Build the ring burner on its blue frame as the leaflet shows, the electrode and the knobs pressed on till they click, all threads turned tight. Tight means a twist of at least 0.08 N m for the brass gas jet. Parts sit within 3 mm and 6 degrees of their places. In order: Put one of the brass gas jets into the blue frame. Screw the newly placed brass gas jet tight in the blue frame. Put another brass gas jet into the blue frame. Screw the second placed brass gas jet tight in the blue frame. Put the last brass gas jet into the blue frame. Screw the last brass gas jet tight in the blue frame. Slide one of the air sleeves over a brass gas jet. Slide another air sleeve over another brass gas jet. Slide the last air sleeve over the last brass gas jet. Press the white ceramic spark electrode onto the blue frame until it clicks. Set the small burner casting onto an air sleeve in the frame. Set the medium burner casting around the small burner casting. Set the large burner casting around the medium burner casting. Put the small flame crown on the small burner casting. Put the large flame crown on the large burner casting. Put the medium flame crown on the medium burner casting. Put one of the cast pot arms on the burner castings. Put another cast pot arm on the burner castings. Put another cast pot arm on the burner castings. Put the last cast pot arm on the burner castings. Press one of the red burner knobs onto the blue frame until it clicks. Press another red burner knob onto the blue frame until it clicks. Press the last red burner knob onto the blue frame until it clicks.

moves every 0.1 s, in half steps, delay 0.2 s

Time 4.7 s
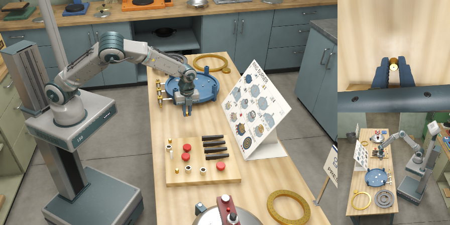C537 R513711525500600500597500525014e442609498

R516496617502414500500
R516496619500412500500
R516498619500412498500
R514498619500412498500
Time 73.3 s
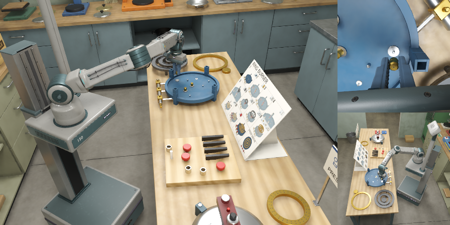C537 R503707619501600500418500558015e459641544

hold
R500500500
hold
R500504500
R500514500
R500524500
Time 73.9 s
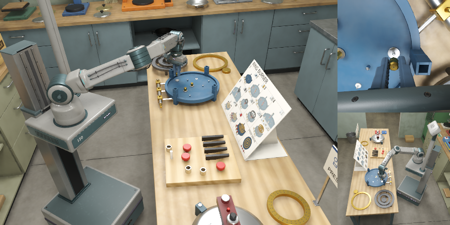C537 R503710619501600500418500558015e459642543

R500528500
R500526500500500498500
R498522500
R498514498
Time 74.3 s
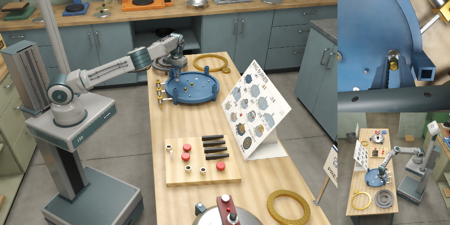C537 R504714619501600500418500558015e460644544

R500508498
hold
hold
R500502498
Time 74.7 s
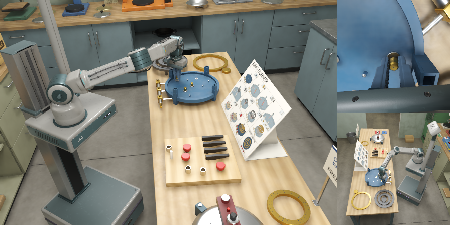C537 R504716619502600501418501558015e460644544

R500496498
R500490498
R498484500
R498488500
hold
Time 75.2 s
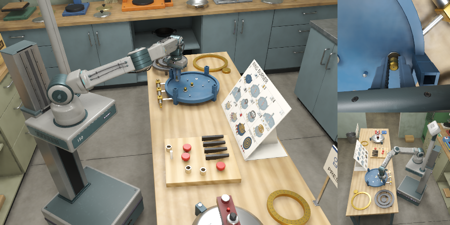C537 R504715619502600500418501558015e460644544

hold
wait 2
R500506500
R500512500
R500514500
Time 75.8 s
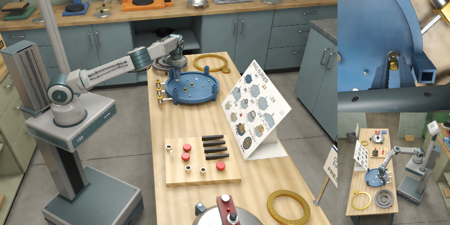C537 R503714619502600500418501558015e460643543

R498512500
R498508500
hold
hold
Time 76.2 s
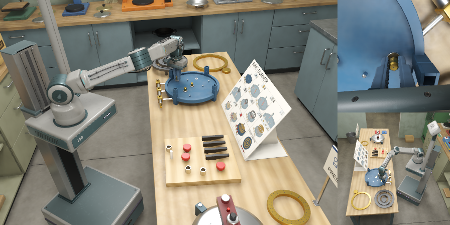C537 R503716619502600500419501558015e460644544

R500502500500522500500e502504502
R500502500500550500500
R500502500500580500500
R500502500500602500500e497492506
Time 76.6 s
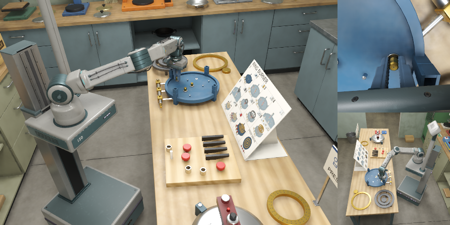C537 R503717619501600500422501562015e460645544

R500502500500612500500
R500502500502614500500
R500502500502616500500
R500502500502616500500e497488506
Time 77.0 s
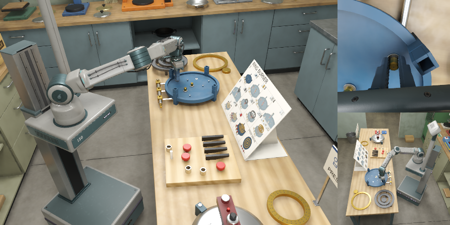C537 R503717619501600500468501595015e459643545

R500502500500616500500
R500502500500614500500
R500502500502614500500
R500502500502616500500e495488507
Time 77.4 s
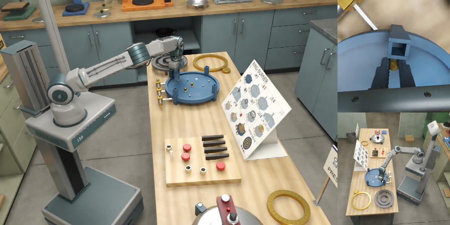C537 R503717619501600500557499582015e458639546

R500502500500616500500
R500502500500614500500
R500502500500614500500
R500502500502616500500e491484509
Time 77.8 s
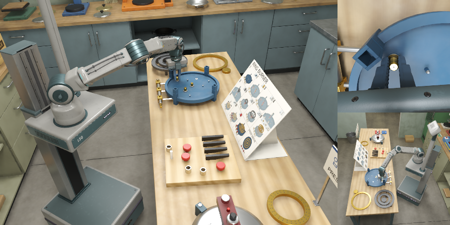C537 R503717619501600500599499514015e456636548

R500502500502616500500
R500502500500614500500
R498502500500614500500
R498502500500616500500e489486511
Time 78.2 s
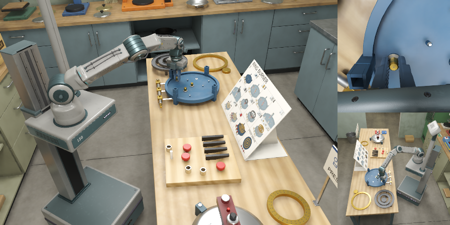C537 R504717619501600500577499436015e454633551

R498502500500616500500
R498502500500614500500
R498502500502614500500
R498502500502610500500
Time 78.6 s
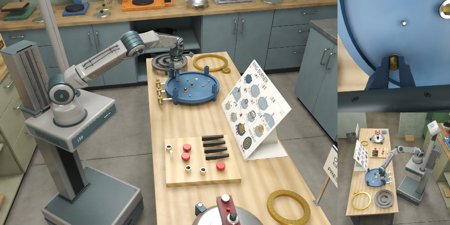C537 R504717619501600500505500400015e451629554

R498502500500592500500e489492511
R498502500500568500510
R498502500500538500500
hold
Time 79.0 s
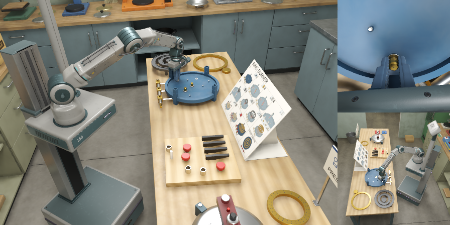C537 R504717619501600500440501420015e449627558

hold
R502498500502494500500
R500498500500476500500
R500498500500452500500
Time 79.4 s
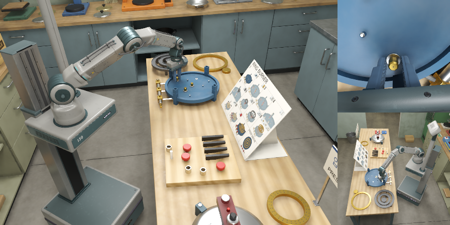C537 R503717619501600500423501436025e448626559

R500500500500422500500
R500500498500398500500
R500500498500388500500e516516480
R500500500500386500500
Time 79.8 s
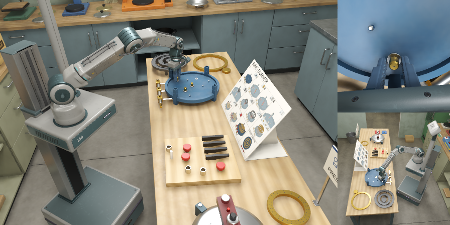C537 R503717620501600500440501420025e449627557

R500500500500386500500
R500498500500386500500
R498500500498384500500e515520484
R500502498498384500500
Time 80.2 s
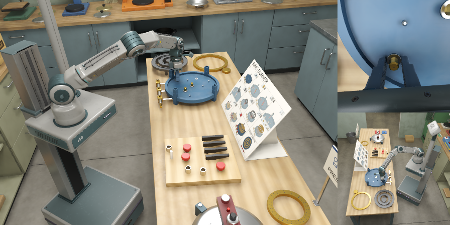C537 R504717619501600501526500403025e452630553

R502500500500386500500
R500500500500386500500
R500498500500386500500
R498500500500384500500e511518487
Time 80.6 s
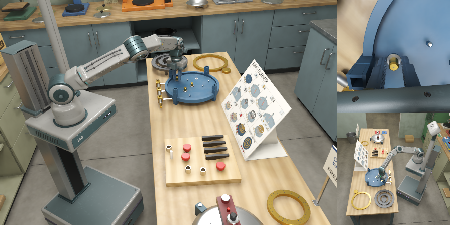C537 R503717619501600500589499454025e455634550

R500500500500384500500
R500500498500386500500
R500500500500386500500
R500500500500384498500e509518489
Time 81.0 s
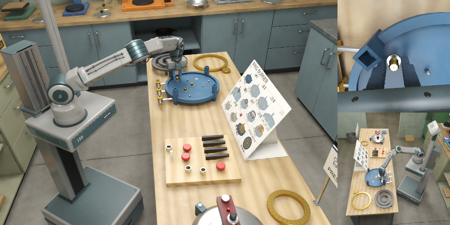C537 R503717619501600500594499535025e457637548

R500500500500384498500
R500500498500386500500
R498498500500386500500
R500500500498386500500e505518493
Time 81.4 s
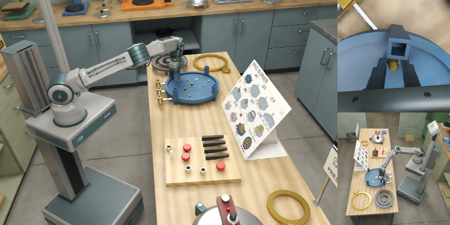C537 R504717619501600500547499588025e458641546

R500500500500384500500
R500500500500388500500
R500500498500408500500
R498500500500432500500e504512496
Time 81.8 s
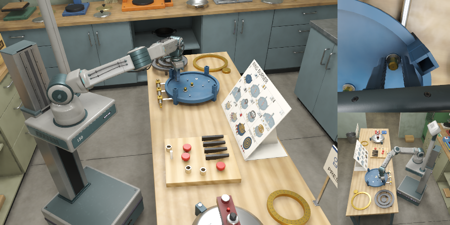C537 R503717619501600500458500591025e459644544

R500500500500464500500
hold
R500498500500498500500
hold
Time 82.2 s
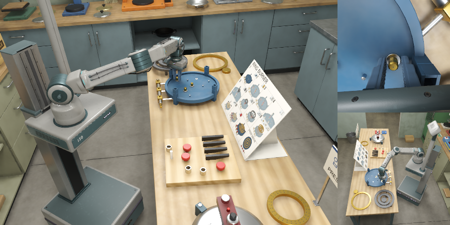C537 R503717619501600500419501558025e460646544

hold
R500500498500502500475
hold
R500500500500500500500
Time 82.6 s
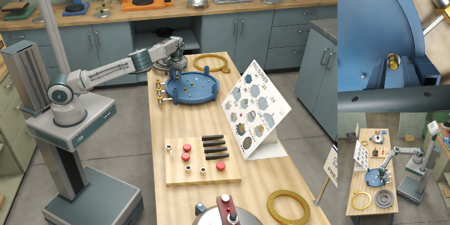C537 R504717619501600500418501558025e460646544

hold
R500500500500504500500
R500500500500522500500
R500500500500548500500
R500500500500578500500
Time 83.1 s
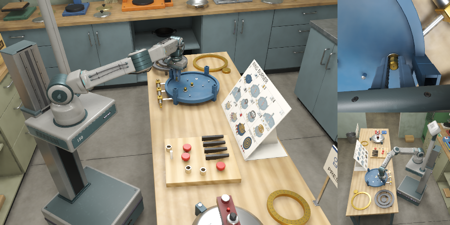C537 R504717619501600500419501559014e460646544

R500500500500602500500e496490502
R500500500500612500500
R500500500500614500500
R498500500500614500500e494486505
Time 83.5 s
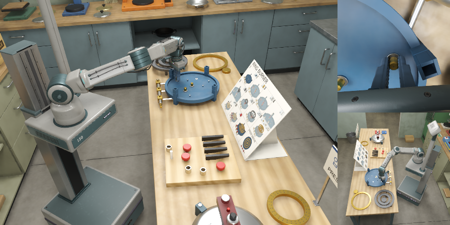C537 R504717619501600500458500591014e459644544

R498500500500616500500
R498500500500616500500
R498500500500614500500
R500500500500614500500e495490507
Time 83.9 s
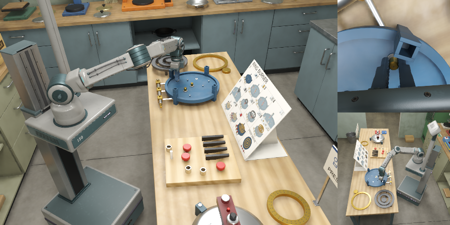C537 R504717619501600500539499592014e458641546

R500500500500616500500
R500500500502616500500
R500500500500616500500
R500500502500614500500
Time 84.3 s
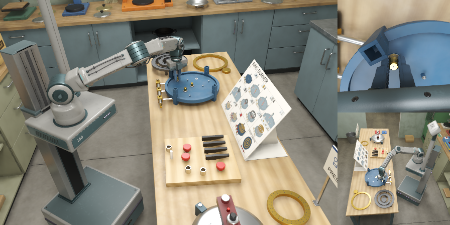C537 R503717619501600500594499534014e457638547

R500500502500614500500e491488509
R500500502500614500500
R500500502502616500500
R500500500500616498500
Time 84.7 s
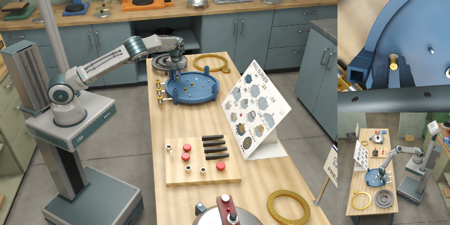C537 R503717619501600500589499454014e455634550

R500500500500616500500
R500500500502614500500e489484513
R500500500500614500500
R500500500500614500500
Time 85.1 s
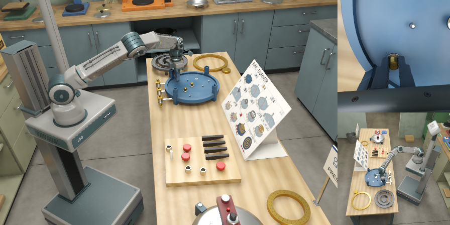C537 R503717619501600500535500406014e452630553

R500500500500612500500e487488513
R500500500500592500500
R500500500500568500511
R500500500500536498500
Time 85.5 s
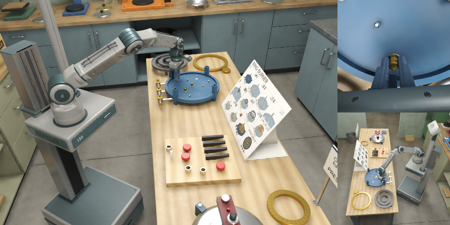C537 R503717619501600500456501410014e450628557

hold
R500500498500502500500
R500500498500496500500
R500500500500476500500
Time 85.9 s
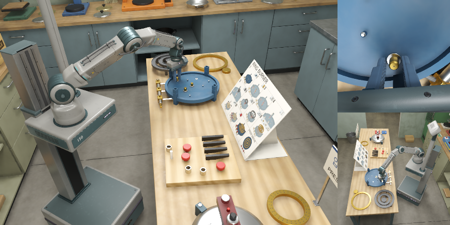C537 R503717620502600500423501436025e448626558

R500498500500452500500
R500500498500422500500
R500500500500398500500e516516480
R500500500500388500500
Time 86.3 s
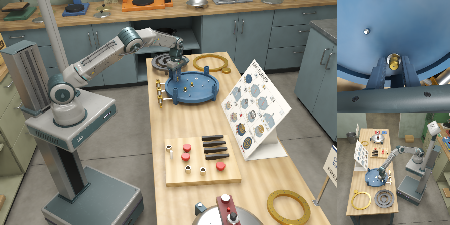C537 R503717620501600500435501424025e449627558

R500500500500386500500
R500498500498386500500
R500500500498386500500
R500500500500384500500e514518482
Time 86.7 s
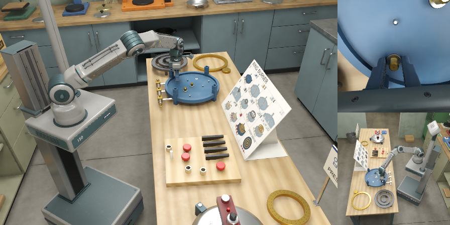C537 R504717619501600501506500400025e452630554

R500500498500384500500
R500500498500386500500
R498500500500386500500
R500500500500386500500e511518487
